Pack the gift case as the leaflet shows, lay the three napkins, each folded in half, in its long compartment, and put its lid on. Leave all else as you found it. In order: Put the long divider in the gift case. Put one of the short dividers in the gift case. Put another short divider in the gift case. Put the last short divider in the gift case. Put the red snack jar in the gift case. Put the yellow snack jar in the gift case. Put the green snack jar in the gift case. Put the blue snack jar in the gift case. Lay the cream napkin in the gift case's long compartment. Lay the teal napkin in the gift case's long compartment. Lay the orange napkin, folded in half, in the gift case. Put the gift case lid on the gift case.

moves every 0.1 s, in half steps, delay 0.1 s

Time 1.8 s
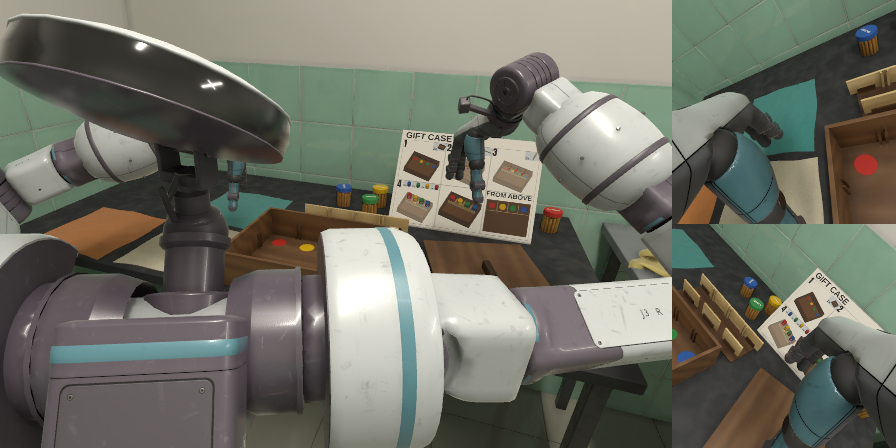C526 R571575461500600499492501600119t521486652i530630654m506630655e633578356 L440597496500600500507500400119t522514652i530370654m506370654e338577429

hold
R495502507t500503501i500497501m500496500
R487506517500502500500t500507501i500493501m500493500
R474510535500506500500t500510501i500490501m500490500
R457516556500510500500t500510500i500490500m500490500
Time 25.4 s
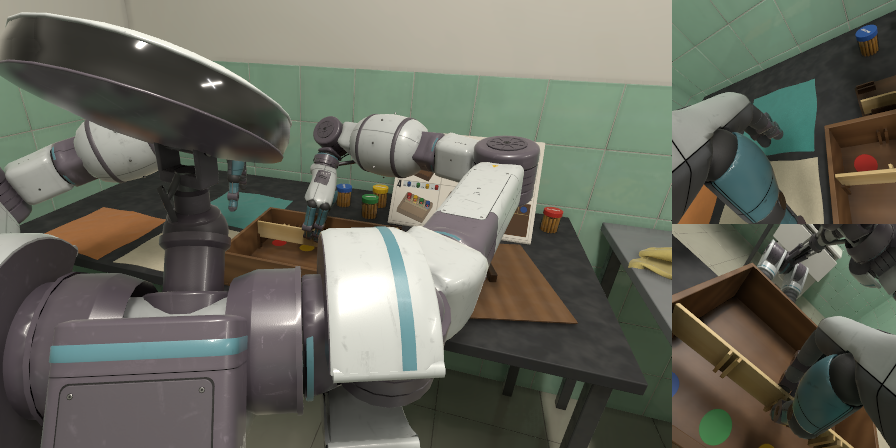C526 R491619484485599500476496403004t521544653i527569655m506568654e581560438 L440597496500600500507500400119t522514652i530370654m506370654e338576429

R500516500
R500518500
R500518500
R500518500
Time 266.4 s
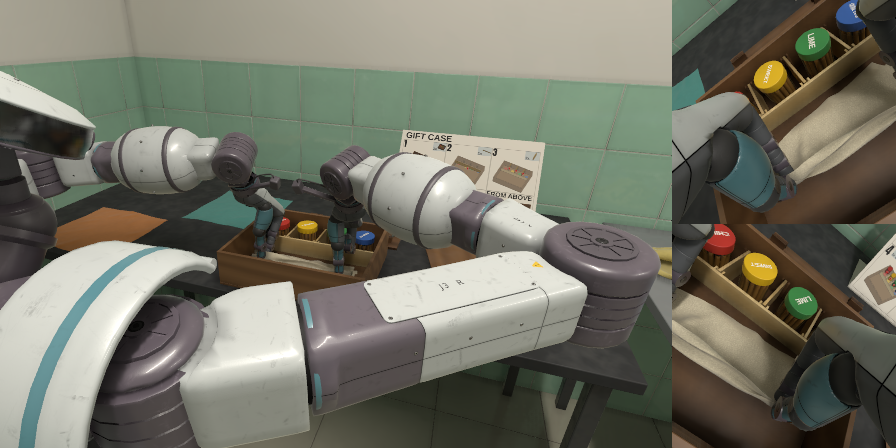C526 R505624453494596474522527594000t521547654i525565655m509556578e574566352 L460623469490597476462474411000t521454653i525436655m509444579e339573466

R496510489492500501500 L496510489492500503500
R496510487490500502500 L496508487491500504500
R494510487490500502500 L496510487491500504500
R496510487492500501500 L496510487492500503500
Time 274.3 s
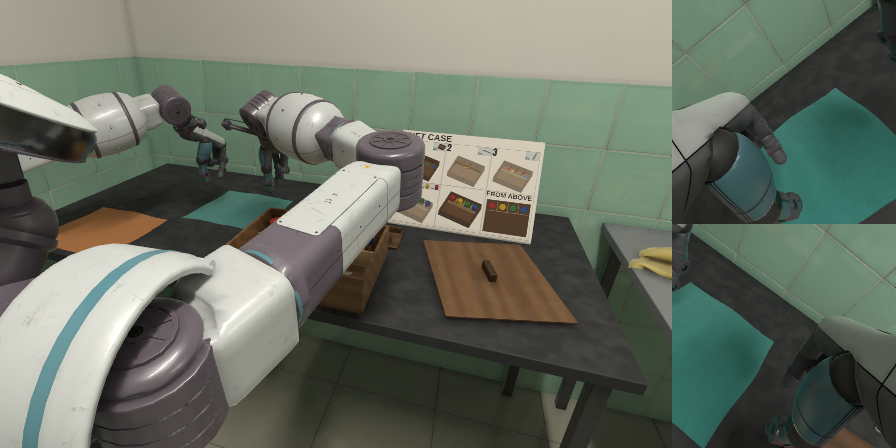C526 R458606536499600497528503596024t521527653i522589655m509554593e524555420 L409605556499600498456498410024t521473653i522411655m509446593e312572459

R473518556 L472518558
R480518546504502499500 L478522547504500499500
R486526537 L482526538
R491532528 L489530528
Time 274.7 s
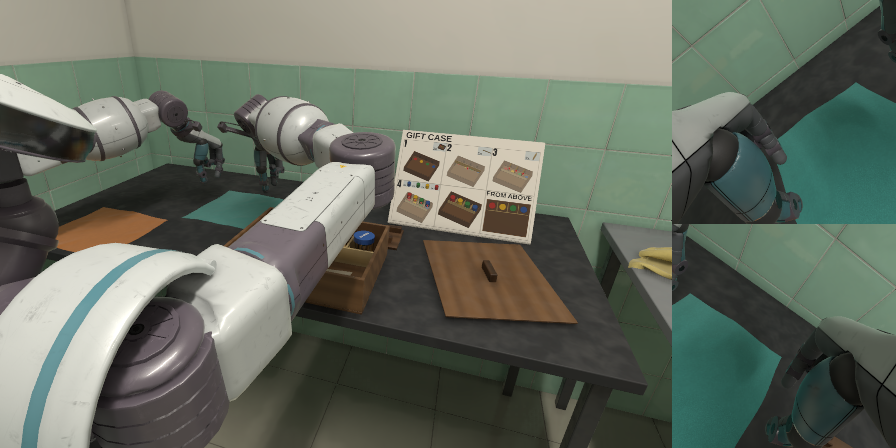C526 R453610547500600499528501596024t521527653i522589655m509554593e513557427 L404609567500600500456500410024t521473653i522411655m509446593e316574460

R493534519 L494532521502500500500
R497534515 L495534515e502510502
R496536513502500500500 L496532513
R498536511 L496532513
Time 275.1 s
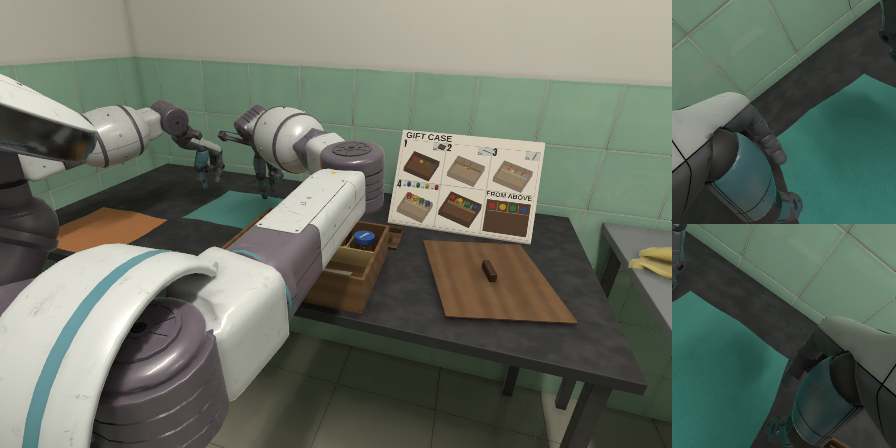C526 R452617552500600499528501596024t521527653i522589655m509554593e509562429 L403616571500600501455501410024t521473653i522411655m509446593e317577461

R498536511e491512506 L497536515
R498536513 L496536513
R496536513 L496534513
R497532509 L496528511
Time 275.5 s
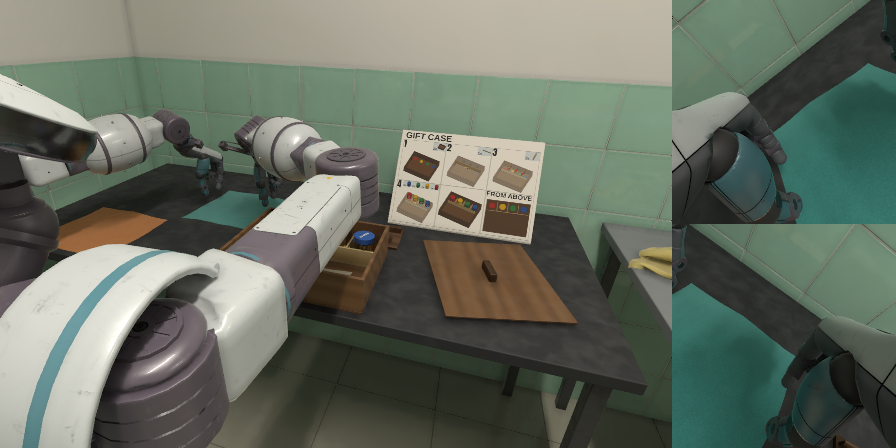C526 R451624554500600500528500596024t521527653i522589655m509554593e507565431 L402623574501600501456501410024t521473653i522411655m509446593e319580461

R499524508 L497522509
R499514504 L499514504
R498508502 L500510502
R498504500 L500504502
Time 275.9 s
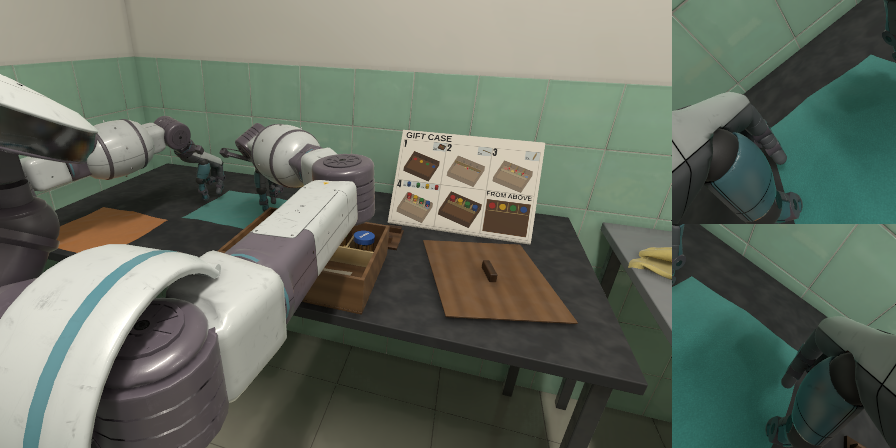C526 R451628555500600500528500596024t521527653i522589655m509554593e505568432 L401627576501600501456501410024t521473653i522411655m509446593e320582461

hold
L500500500
hold
Rt501499500i500501500
R500502502t500496500i499504500 L502504502t500504500i499496500
R501506504 L503508504
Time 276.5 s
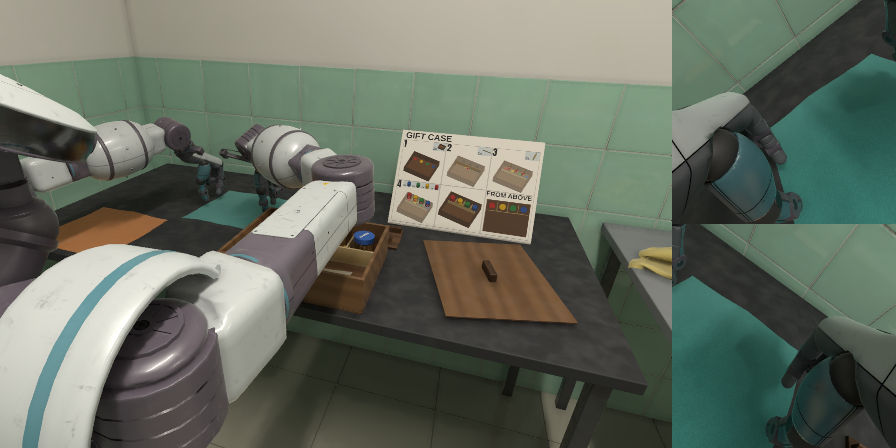C526 R451629556500600500528500596025t521527653i522590655m509554593e505569432 L401627576501600501456501410025t521473653i522411655m509446593e320582461

R499512506t500497500 L507516505
R499516506i500501500 L507520507t500502500
R499514506 L505518505
R501512504 L501512504
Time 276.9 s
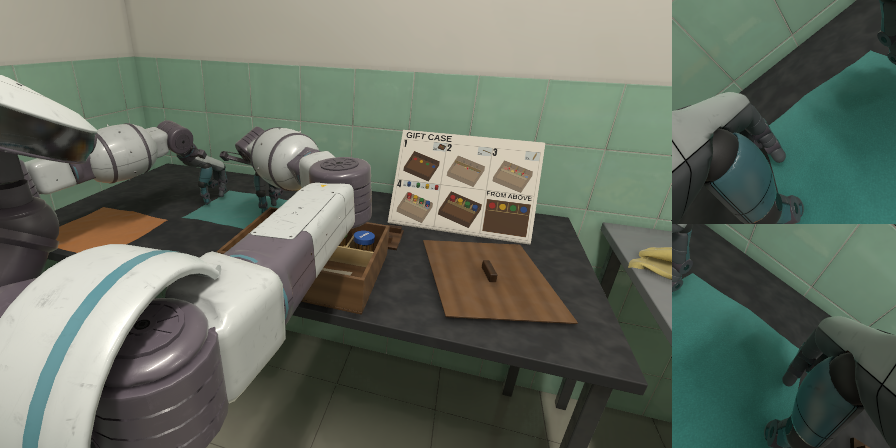C526 R450631557500600500528500596030t521523653i522593655m509554593e504570432 L403631577501600501456501410030t521477653i521407655m509446593e322584462

R500508502 L500510502
R500508500 L500508500
R500508500 L500506500
L500504500
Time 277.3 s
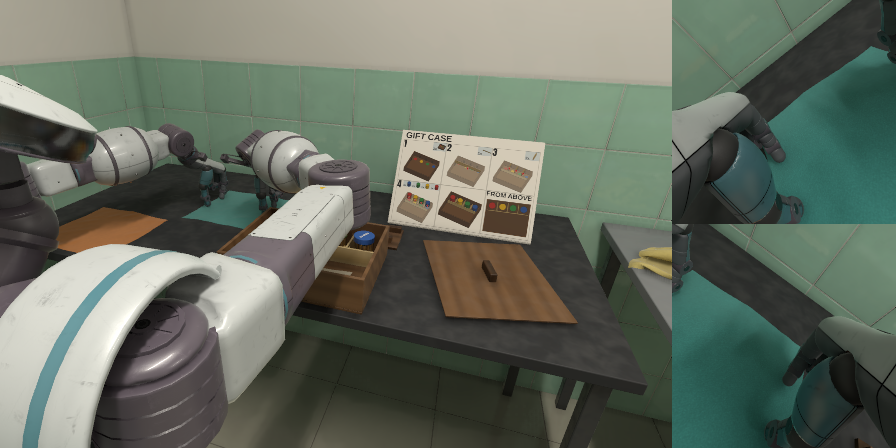C526 R450633557500600500528500596030t521523653i522593655m509554593e503571432 L403633577501600501456501410031t521477653i521407655m509446593e322585462

L500504500
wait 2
Li500499499
hold
R502502500 L500504500t501500500
R500504500
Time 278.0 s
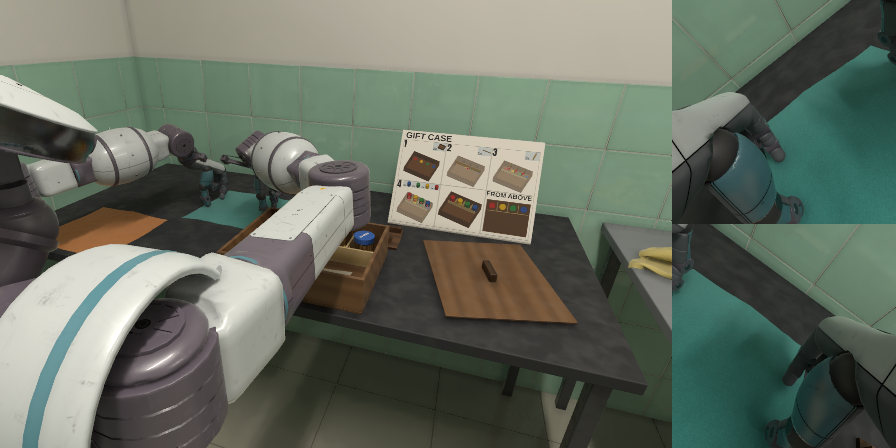C526 R450634557500600500528500596030t521523653i522593655m509554593e503572432 L403633577501600501456501410031t521477653i522407654m509446593e322585462

R500504500
Li500501500
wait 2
R500504500 Lt501501500
R500506502
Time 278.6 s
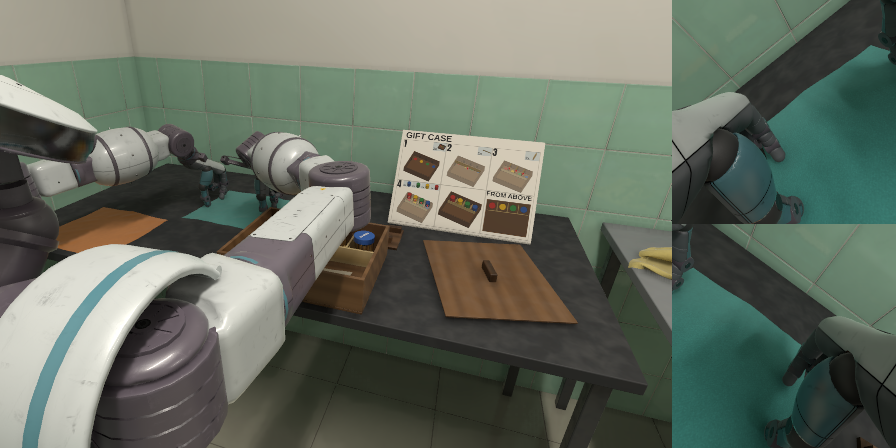C526 R451634557500600500528500596030t521523653i522593655m509554593e503572432 L403633577500600501456501410031t521477653i522407654m509446593e322585462

hold
R500504500 L502504500t501501501
hold
hold
Rt500502500i500498500 L500506500t501499500
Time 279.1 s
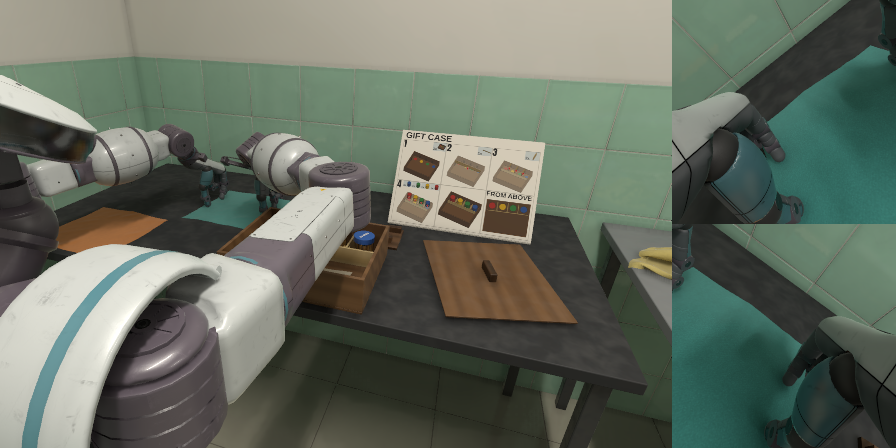C526 R451635557500600500528500596030t521523653i522593655m509554593e503572432 L403633577500600501456501410030t521477654i522407654m509446593e322585462

Rt500505500i500495500 Lt500495500i500504501
Lt500494500
Rt500504500i501494500 Li500504500
Rt500504500i501494500 Lt501494500i501506500
Rt500504500i501493500 Lt501493500i501506500
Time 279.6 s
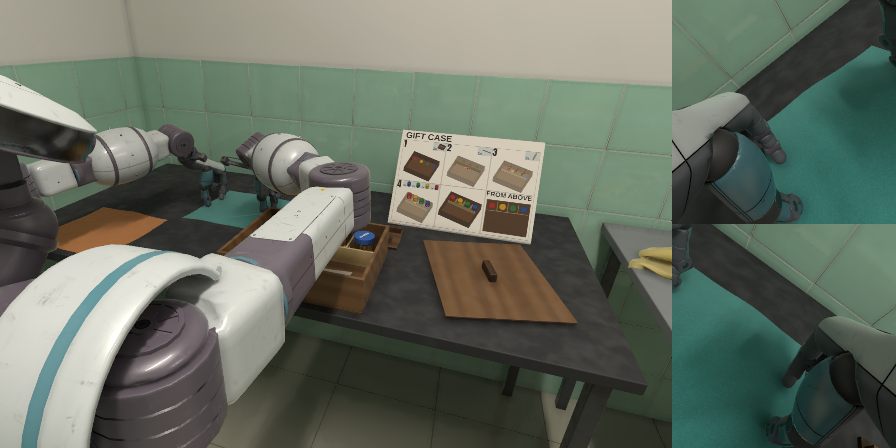C526 R451634557500600500528500596024t521528653i522590655m509554593e503572432 L403633577500600501456501410026t521475654i522411655m509446593e322585462

Rt500504500i501493500 Lt501493499i501505500
Rt500504500i501492500 Lt501492499i501506500
Rt500504500i501492499 Lt500492499i500506500
Rt500504500i501491499 Li500506500
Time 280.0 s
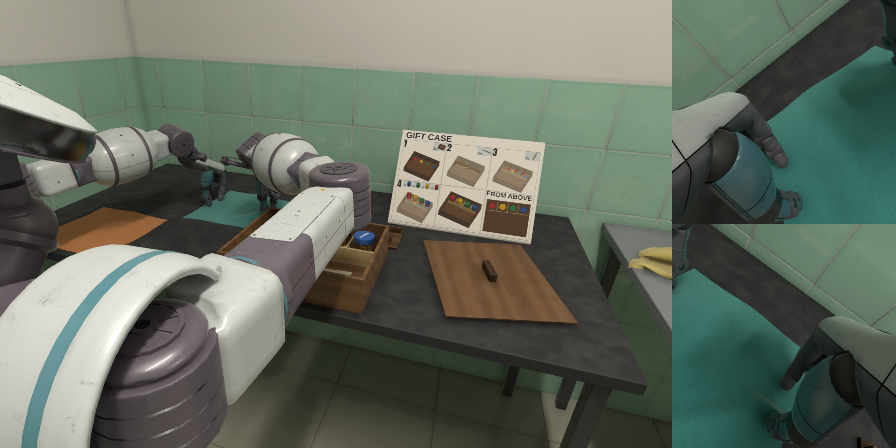C526 R451634557500600501528500596017t522532653i523585656m509554593e503572432 L403633577500600501456501410018t521470654i523417655m509446593e322585462

Rt500504500i501491499 Lt500495500i501507500
Rt500504500 Lt500496500i501508500
Rt500505500i501494500 Lt500496500i501509499
Rt500506500i501494500 Lt500495500i501511499
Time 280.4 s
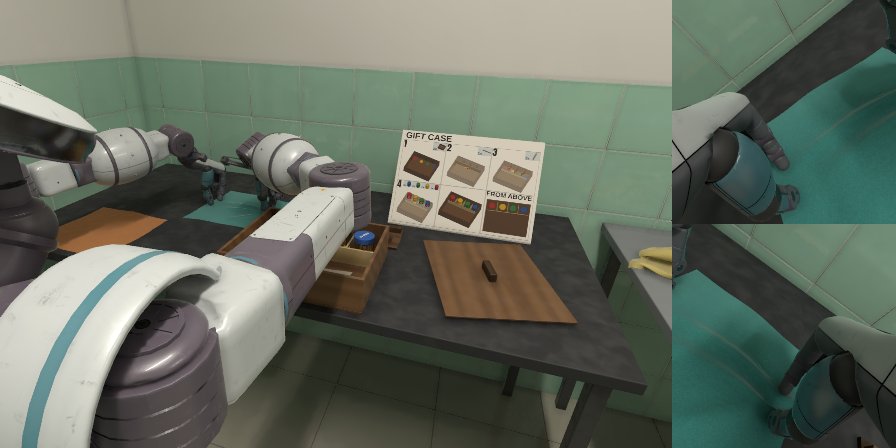C526 R451634557500600500528500596010t521535654i523577655m509554593e504572432 L403633577501600502456502410010t521463653i523421656m509446593e322585462

Rt500506500i501494500 Lt500495500i501510499
Rt500506499i501492499 Lt500495500i501510499
Rt500506499i501491499 Lt500495500i502511498
Ri501491499 Lt500495500i502510498
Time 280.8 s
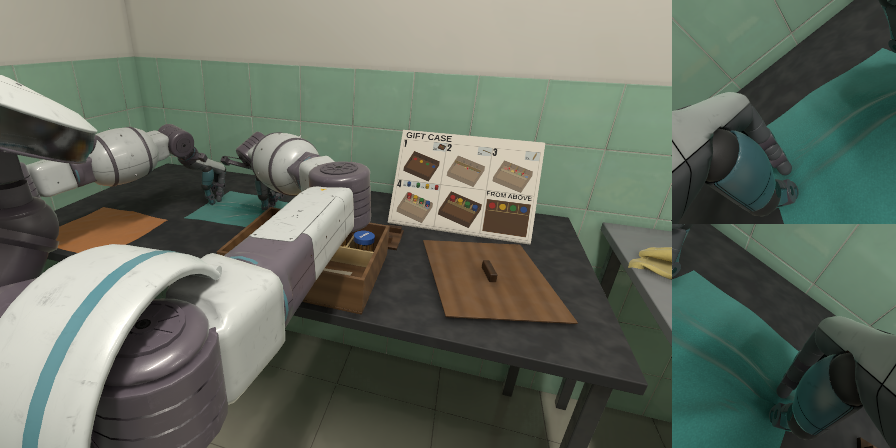C526 R451634557500600500529500596000t522543653i524573656m509554593e503572432 L403633577501600502456502410000t521458653i524429656m509446593e322585462

Rt499503500i501491499 Lt500495500i501508498
Rt499503500i501492498 Lt500495500
Ri501493498 Lt499494499
Rt500504500 Lt500493499
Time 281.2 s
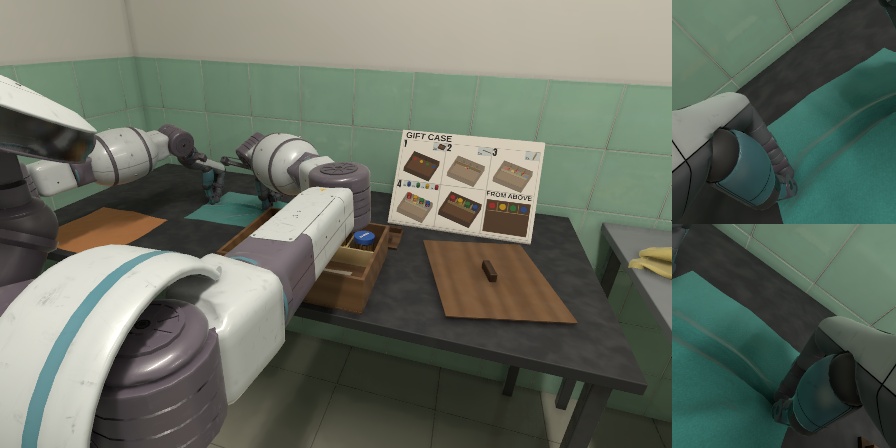C526 R451634557500600500528500596000t521547653i525563655m509554593e503572432 L403633577501600501456501410000t522454654i525436655m509446593e322585462

Lt500493499
Rt500505500 Lt500492499
Rt500506500 Lt500495499i500501500
Rt500507499 Lt500492497i501505498m500500498
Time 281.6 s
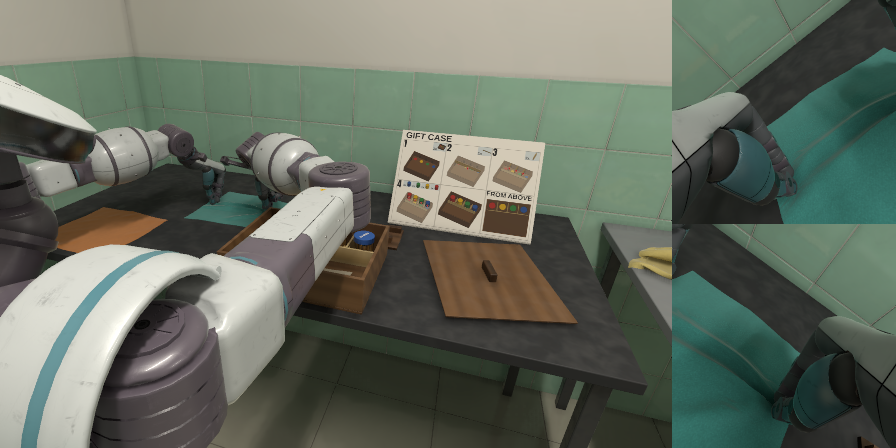C526 R450634557500600500528500596000t521548654i525563655m509554593e503572432 L403633577501600501456501410000t522452655i525435655m509446593e322585462

Rt500504499i500496499 Lt500489496i501509497m500501496
Rt501508498i501492498m500500498 Lt500487496i501509497
Rt501511496i502489496m500499496 Lm500500496
Lm500500496
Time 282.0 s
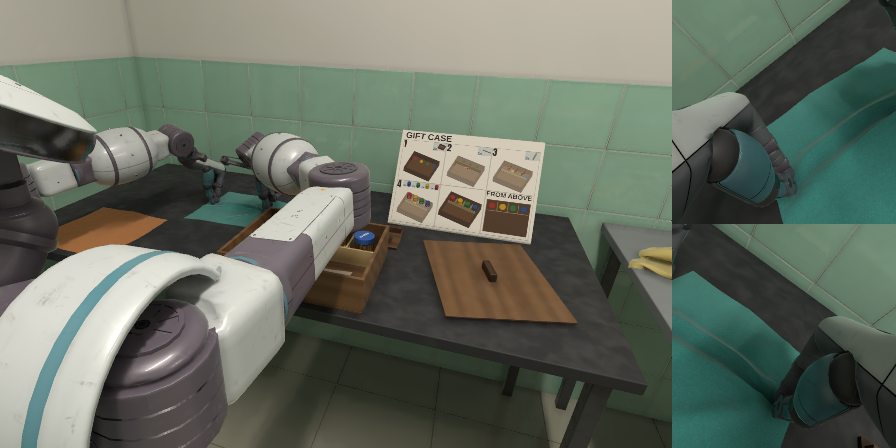C526 R450634557500600500528500596000t521549654i525564655m509554592e503572432 L403633577501600501456501410000t521453654i525438654m509447589e322585462

Rm500500496 Lm500500496
Rt501511497m500500496 Lm500500496
Ri501492497m500500496 Lm500500496
Rm500500496 Lm500500496
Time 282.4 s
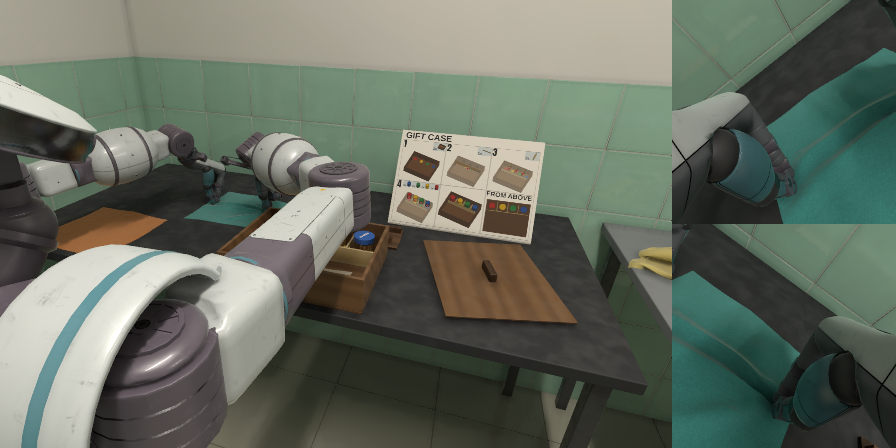C526 R450634557500600500528500596000t521548654i526562654m509554586e503572432 L403633577501600501456501410000t521452654i525438654m509446584e322585462

Rm500500496 Lm500500496
Rm500500496 Lm500499497
Rm500500497
Rm500501497 Lm500498499
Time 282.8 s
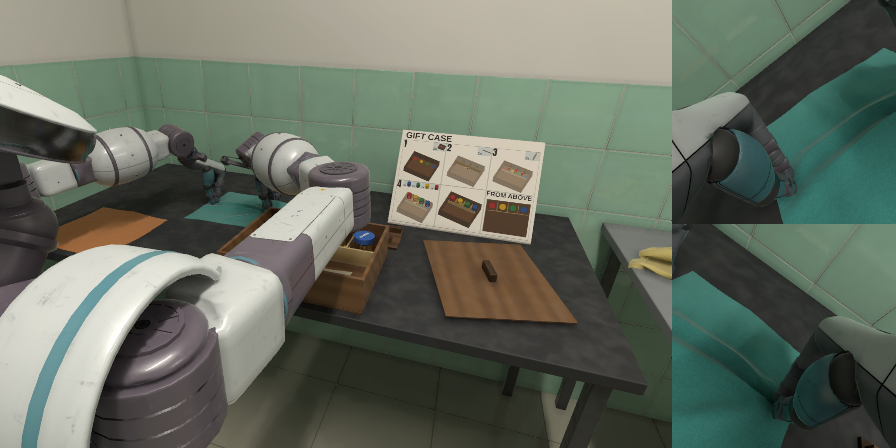C526 R450634557500600500528500596000t521548654i525562654m509554581e503572432 L403633577501600501456501410000t521452654i525438654m509446579e322585462

hold
Rm500502498
Rm500501499
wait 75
R500504502 L498504502e498494500
R500500502 L498502502
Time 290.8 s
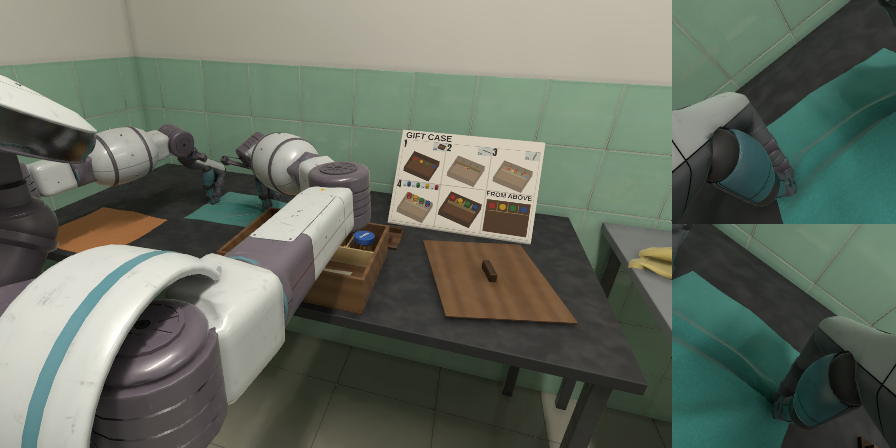C526 R450634557500600500528500596000t521548654i525562654m509556578e503572432 L403633577501600501456501410000t521452654i525438654m509444579e322585462

R500496502 L501498504
R502490502 L500494502i501507498
R500486500e500486500 L500488502t501496498i500498500m500501503
R500484500 L500484500t501513500i498482502m500502509
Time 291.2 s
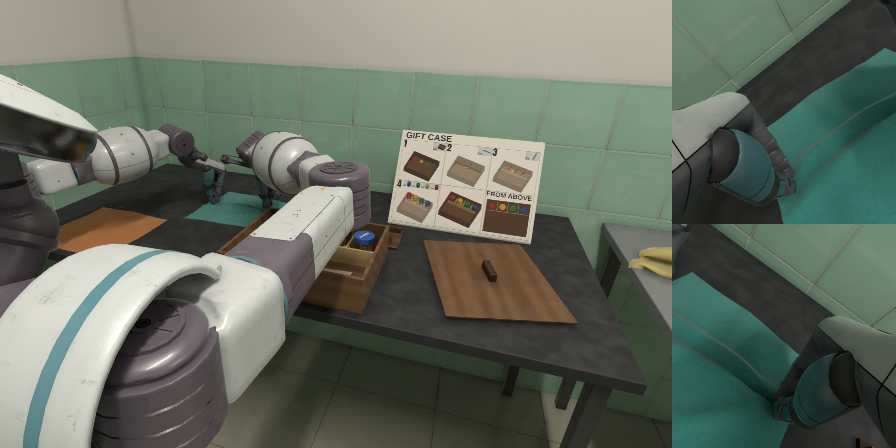C526 R451633557500600500528500596000t521547654i525562654m509556578e503572432 L403632577500600501456501410000t521451654i525436655m509444579e322584462

R498484500 L500484500t502519500i497475501m500500510
R498486500 L500488500t500524500i497475500m500500508
R498486500 L500490500i498486498m500500506
R498486500t501504499i500503501m500499505 L500490500
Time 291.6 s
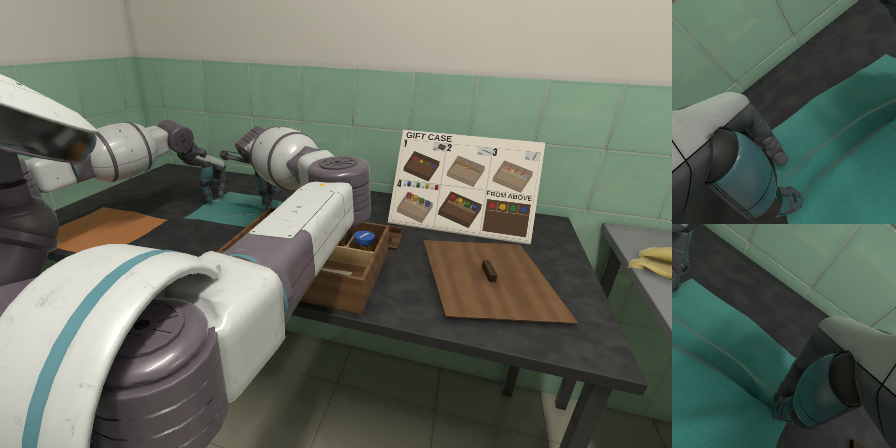C526 R450630557500600500528500596000t521547654i525562654m509556578e503570432 L403629577501600501456501410024t522472654i522410656m509445590e322583462

R500488500m500499509 L500490500
R500492500m500499510 L500492500i500499500
R500496500m500500507
Rm500500505
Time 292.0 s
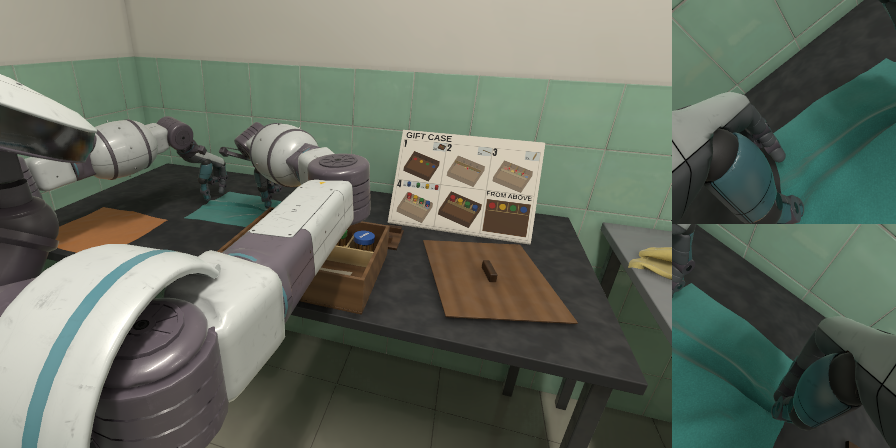C526 R450628557500600500528500596000t521548654i526564655m509554588e503569432 L403627577501600501456501410031t521477653i522407654m509446593e322582462

Rt500503499
hold
Rm500500501
Ri500501500
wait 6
Rt501503499
hold
Rt500502499
hold
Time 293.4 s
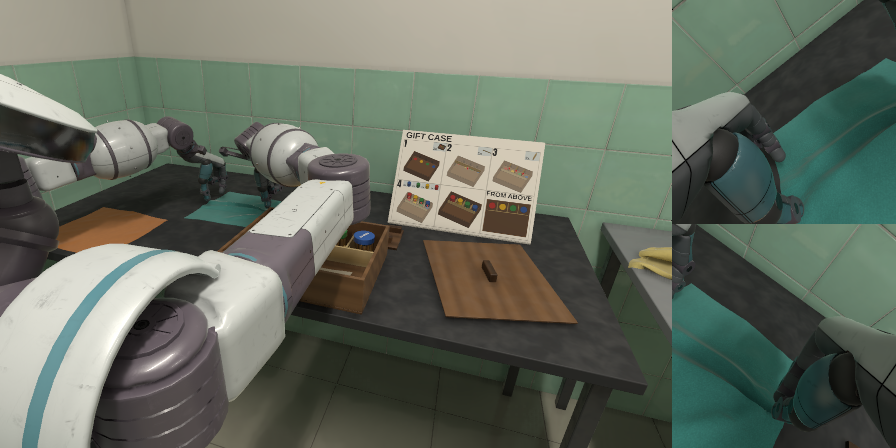C526 R450628557500600500528500596000t521547654i526563655m509554592e503568432 L403627577501600501456501410031t521477653i522407654m509446593e322582462

Rt500503499
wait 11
Ri500503501
hold
Ri500502500
Rt500505498i500497499m500500499
Rt501508498i501494498m500500497
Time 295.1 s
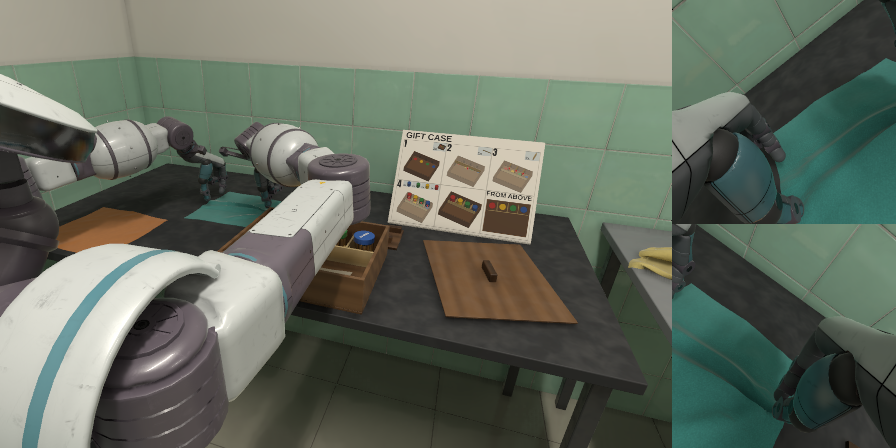C526 R450628557500600500528500596000t521548653i526566656m509554592e503568432 L403627577501600501456501410031t521477653i522407654m509446593e322582462

R500504498t501501499i500500499
R501508494t501486501i498514501m500500501
R501510494t500476500i497524500m500500503
R501508494t500478500i497522500
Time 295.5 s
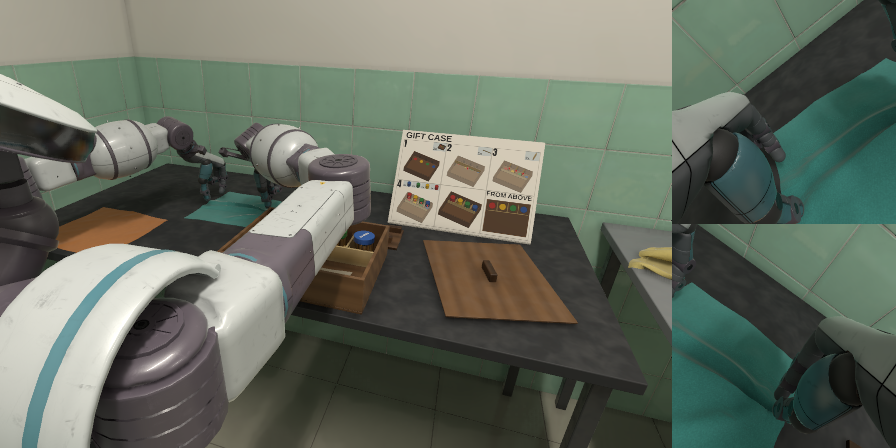C526 R450629557500600500528500596000t521547653i525569655m509554590e504569432 L403627577501600501456501410031t521477653i522407654m509446593e322582462

R499508496i498512499
R500506498t500496500
hold
hold
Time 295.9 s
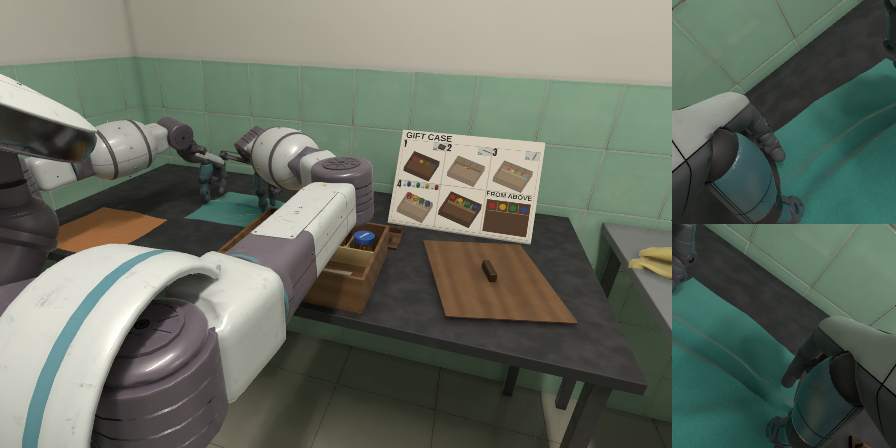C526 R450630556500600500528500596026t521526653i522590655m509554593e504570432 L403627577501600501456501410031t521477653i522407654m509446593e322582462

Ri500499500
Rt501501500
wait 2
R500504500t500503500i500496500
R500506500t500504500i501494500
R500510502t500504500
R501512504t500501500i500498500
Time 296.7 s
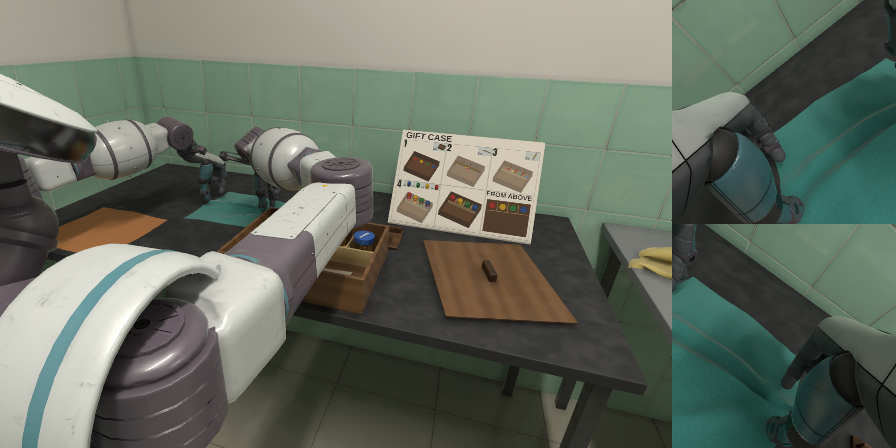C526 R450631556500600500528500596021t522529653i523586655m509554593e504570432 L403627577501600501456501410031t521477653i522407654m509446593e322582462

R501514504t500504499i500495499m500500498
R500512502t500502500i499500500m499500500
R500510500i500498500
R500510500t500504499i501496499m500500498
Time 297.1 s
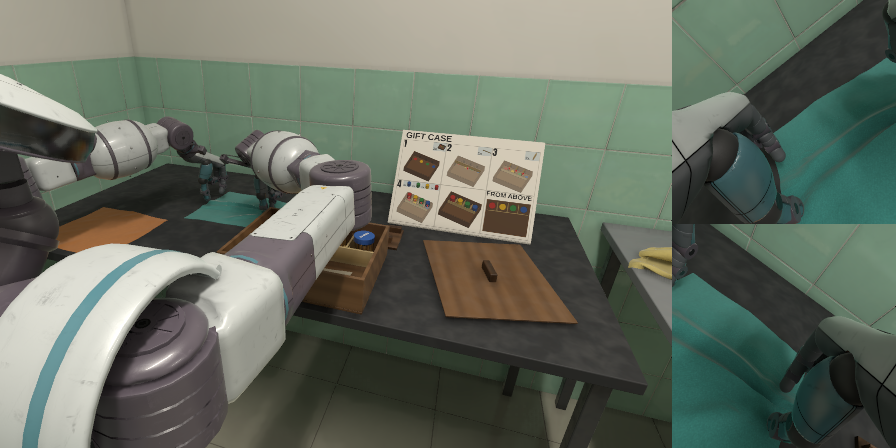C526 R450633556500600500528500596016t522532653i523582654m509554592e504571432 L403627577501600501456501410031t521477653i522407654m509446593e322582462

R502508500t499500500i500501500m500500501e500496500
R500506500
Ri499504501
R500504500
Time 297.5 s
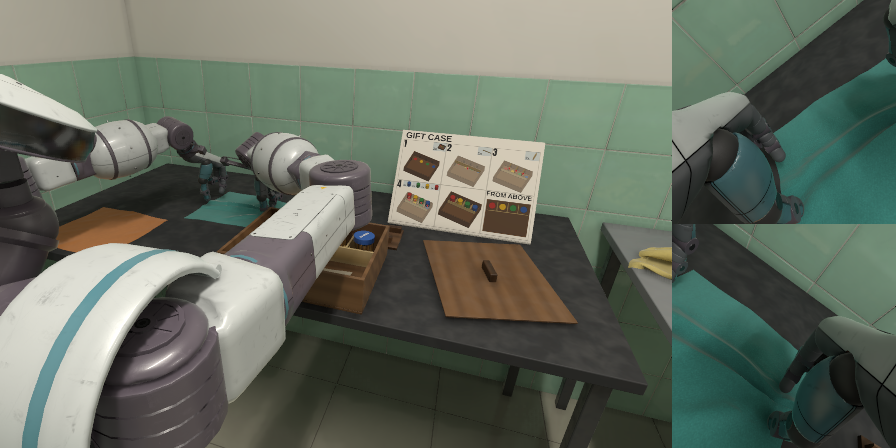C526 R450635556500600500528500596015t521533653i523582654m508554593e504571432 L403627577501600501456501410031t521477653i522407654m509446593e322582462

Ri499502500
hold
Rt500501500i500500501
Rt500504500i500497500
Ri500496500
Rt500504500i501494500
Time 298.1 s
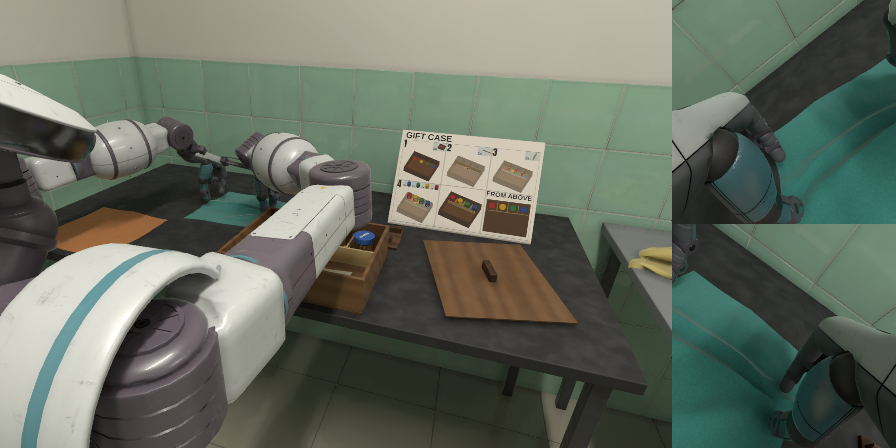C526 R450634556500600500528500596013t521535653i523582655m508554593e504571432 L403627577501600501456501410031t521477653i522407654m509446593e322582462

Rt500503500
Rt500503501i501493500
Rt500503500i501492499
Rt500504500i501491499
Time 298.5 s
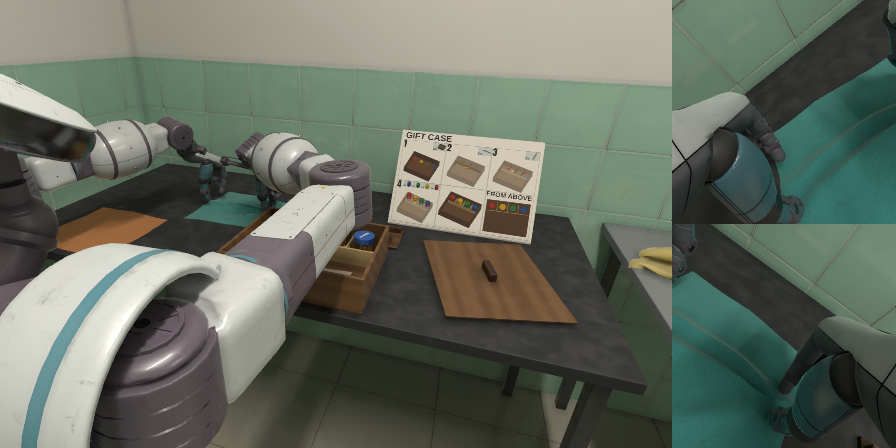C526 R450634557500600501528500596007t521539653i523579656m508554593e504571432 L403627577501600501456501410031t521477653i522407654m509446593e322582462

Rt500505500i501492500
Ri501493499
Rt500504500i501491499
Rt500505500i501491499
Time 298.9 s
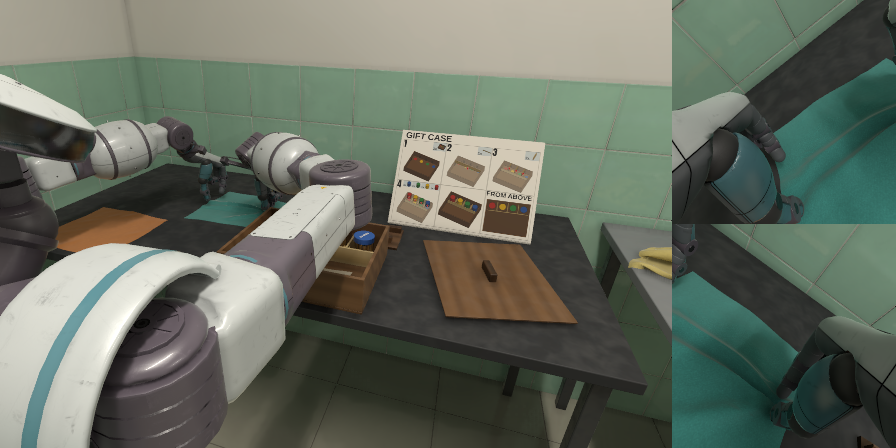C526 R450634556500600501528500596000t522543654i524572656m508554593e504571432 L403627577501600501456501410031t521477653i522407654m509446593e322582462

Rt500506500i501491499
Rt500506500i502491498
Rt500507499
Rt500508499
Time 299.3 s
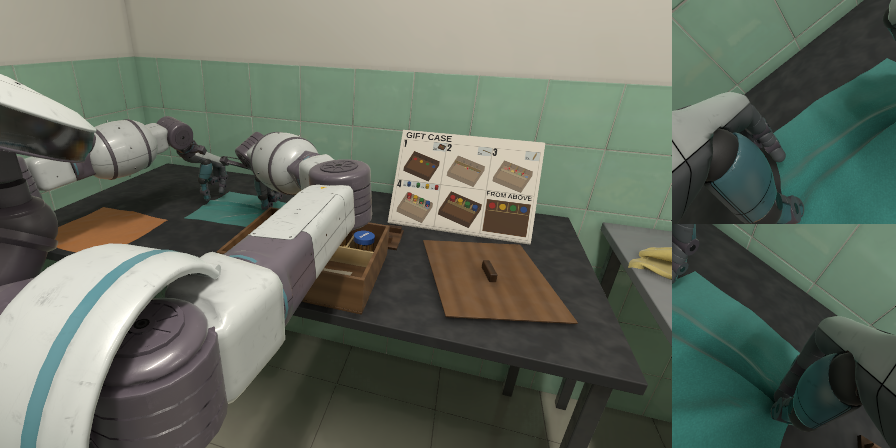C526 R450634556500600500528500596000t521547654i525564655m508554593e504571432 L403627577501600501456501410031t521477653i522407654m509446593e322582462

Rt500507498i500497499m500500499
Rt501511497i501493498m500500497
Rt501512496i501491497m500499496
Rm500500496
Rm500500496
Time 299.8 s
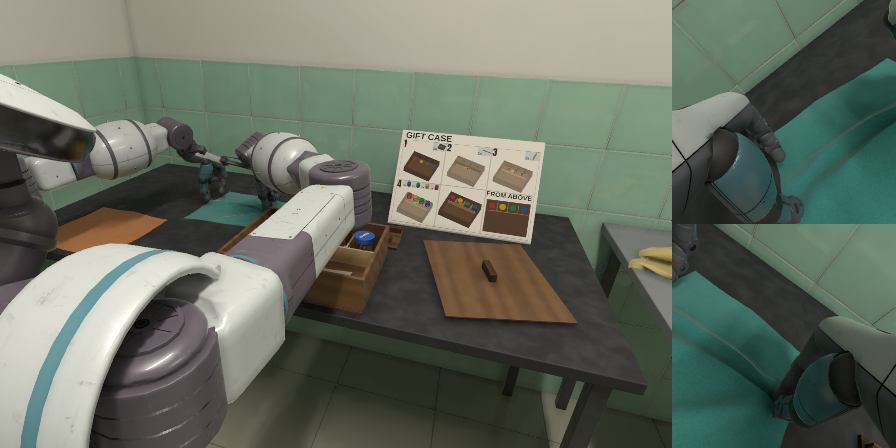C526 R450634556500600500528500596000t521549654i525564655m508554590e504571432 L403627577501600501456501410031t521477653i522407654m509446593e322582462

Rm500500496
Rm500500496
Rm501500496
Rm501500496
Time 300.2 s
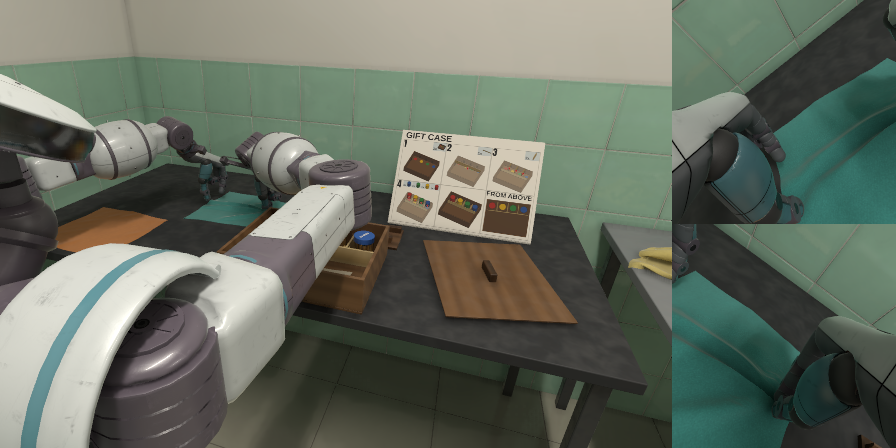C526 R450634556500600500528500596000t521549654i525564655m508554584e504571432 L403627577501600501456501410031t521477653i522407654m509446593e322582462

Rm500500496
R502500502
R502494502m500501498
R500488502
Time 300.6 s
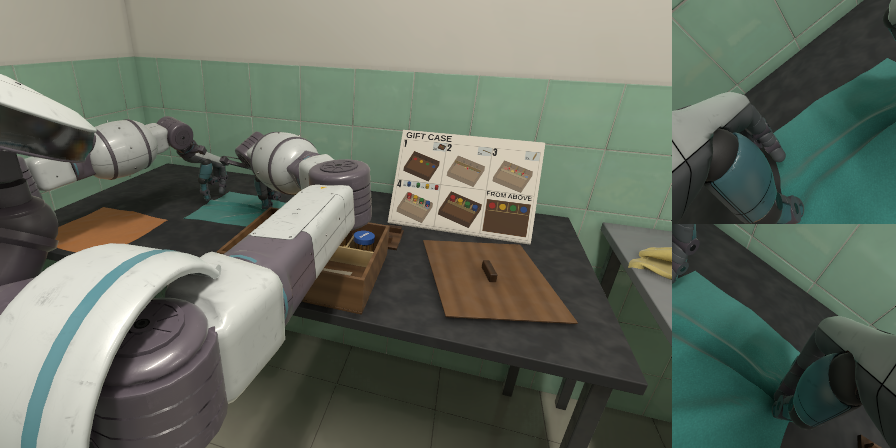C526 R450634556500600500528500596000t521549654i525564655m509554580e504571432 L403627577501600501456501410031t521477653i522407654m509446593e322582462

R498482500m500501499
R498480500m500501499
R498482500
R498490500
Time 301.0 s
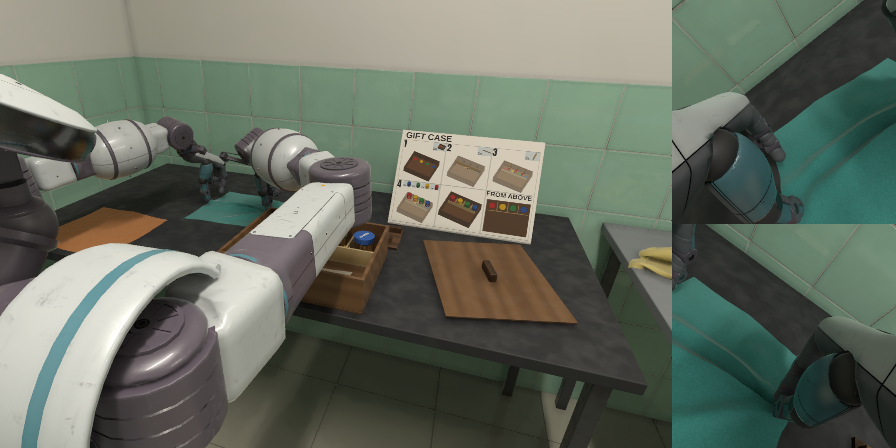C526 R450631556500600500528500596000t521549654i525564655m509556579e504570432 L403627577501600501456501410031t521477653i522407654m509446593e322582462

Rt501504499i500499500m500499503
Rm500498507
Rt501505498i500497499m500499509
Rt501504499i501497499m500500507
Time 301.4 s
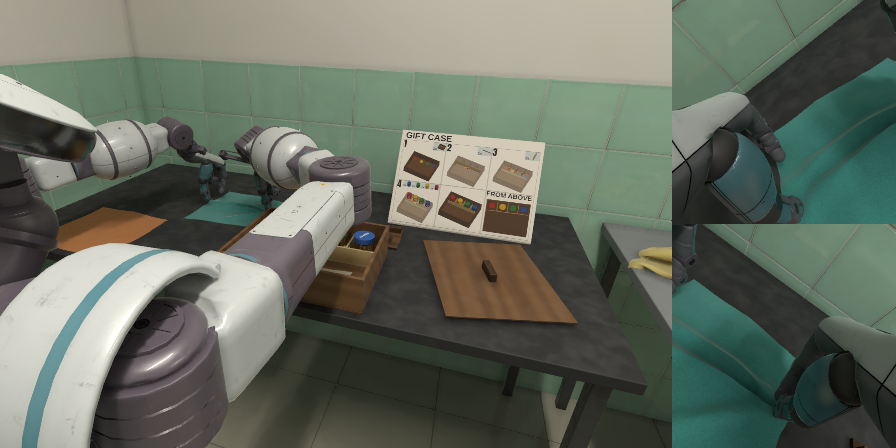C526 R450630556500600500528500596000t521549654i525566655m509554584e503569432 L403627577501600501456501410031t521477653i522407654m509446593e322582462

Rt501505499
Ri501496499
Ri500496499
Rt501504499i500497499
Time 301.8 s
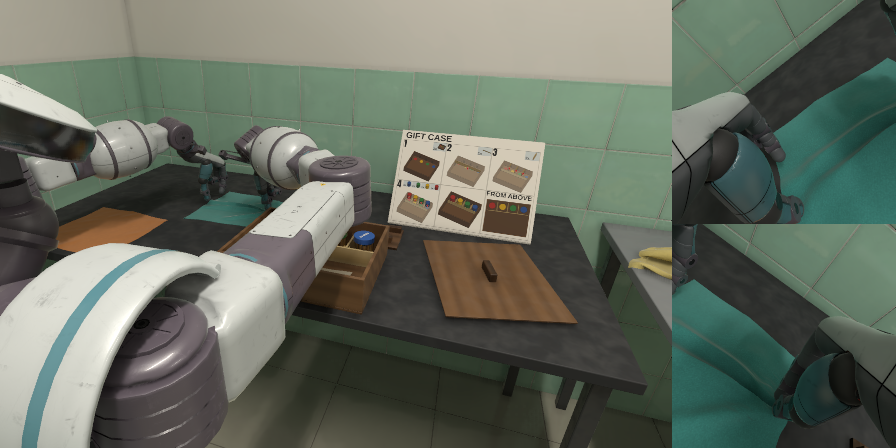C526 R450630556500600500528500596000t521550654i525566656m509555589e503569432 L403627577501600501456501410031t521477653i522407654m509446593e322582462

Rt500502499i500499500m500500501
Rt500501499m500500502
Ri500501500m500500503
Rt501503499i501500500
Ri501500500
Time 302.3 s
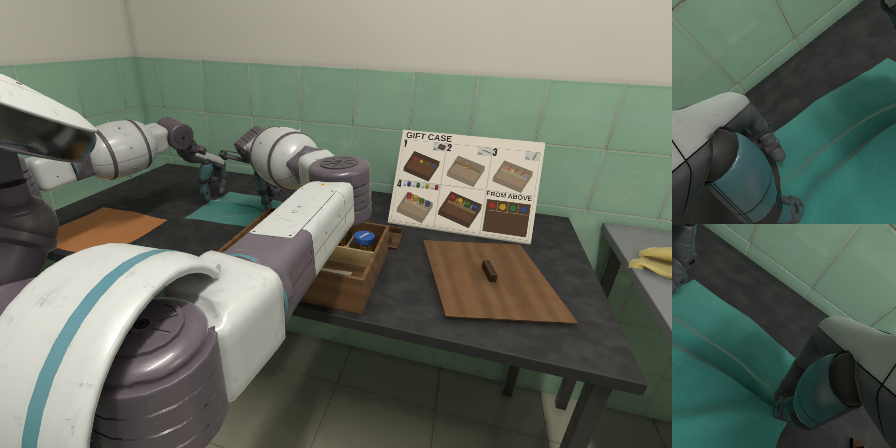C526 R450630556500600500528500596000t520548654i525564655m509554591e503569432 L403627577501600501456501410031t521477653i522407654m509446593e322582462

Rt501503499i500502500
Rm500500501
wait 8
Rt500503499
hold
hold
hold
Rt500500499i499506501
R498500500t500487500i497522503
Rt500472500i496533501
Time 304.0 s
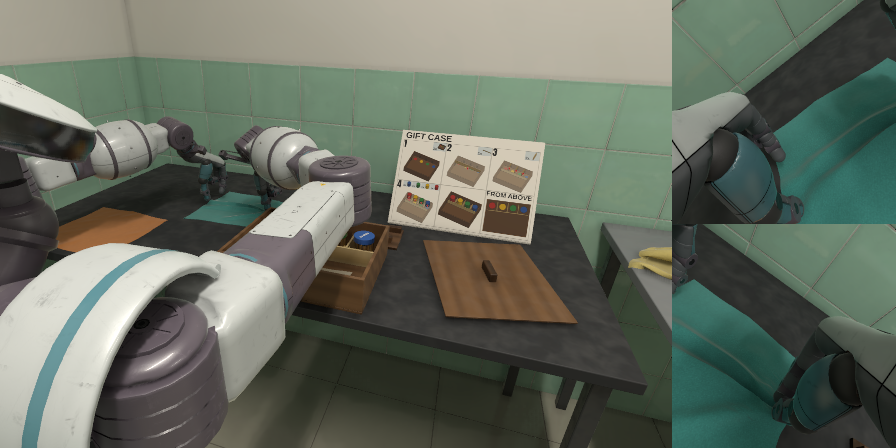C526 R450630556500600500528500596000t520546653i526564655m509555593e503569432 L403627577501600501456501410031t521477653i522407654m509446593e322582462

Rt501471499i497533499
hold
Rt500493499
Rt500498500i499502499
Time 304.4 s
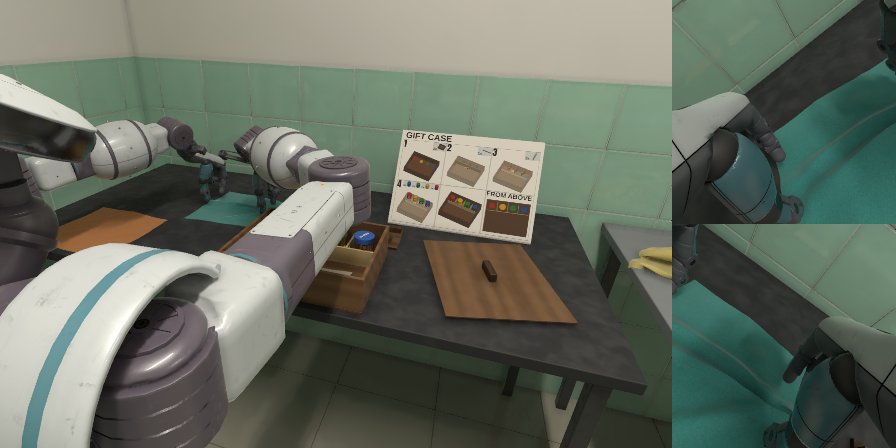C526 R450630556500600500528500596040t521517653i522599655m509555593e503569432 L403627577501600501456501410031t521477653i522407654m509446593e322582462

hold
hold
R498502500t500501500i500499500
hold
R498502502
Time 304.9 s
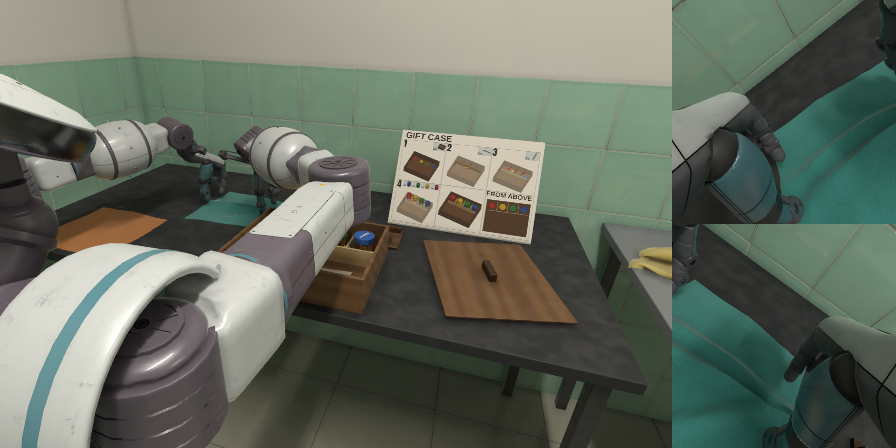C526 R449630556500600500528500596041t521516653i521600654m509555593e503569432 L403627577501600501456501410031t521477653i522407654m509446593e322582462

R498502502
hold
R496504501
hold
